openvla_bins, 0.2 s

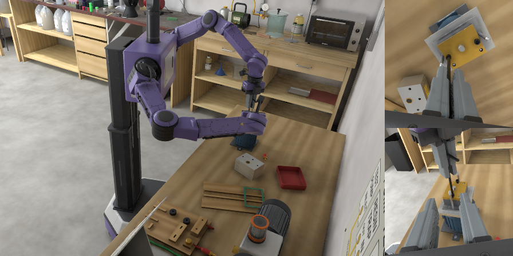R 257 -62 1383, 11 -23 97, 99 12 -9, 29. L 275 -110 1516, -6 84 53, 94 -13 32, 8. Base. Camera 934, 6 -85 -53

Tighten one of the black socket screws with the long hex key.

128 128 128 128 128 128 80 128 128 128 128 128 128 0 128 128 128
